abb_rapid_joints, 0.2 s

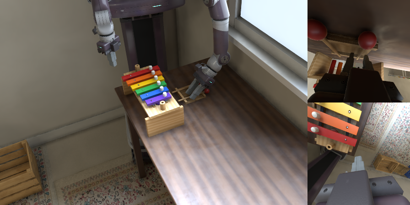R joints -3 39 8 126 2 7 -44, 357 -169 935, 1 0 -100, 71 -70 0, 0. L joints 20 82 21 72 79 45 9, 433 164 748, 18 -68 -71, 96 26 -1, 30. Torso joints 789. Base. Camera 1608 -56 1743, -76 3 -65, 12 99 -10
T_ROB_R: MoveAbsJ [-3.4,39.3,8.1,125.7,2.3,7.1,-44.5], vmax, fine, tool0;
T_ROB_R: g_MoveTo 0.0;
T_ROB_L: MoveAbsJ [20.2,81.5,20.9,72.2,78.6,45.1,9.2], vmax, fine, tool0;
T_ROB_L: g_MoveTo 30.0;
Set_torso [789.1];
Set_base [0.0,0.0,0.0];

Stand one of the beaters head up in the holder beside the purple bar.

T_ROB_L: MoveAbsJ [20.1,82.1,20.8,71.6,78.7,45.0,9.2], vmax, fine, tool0;
Set_base [0.0,-0.1,0.0];
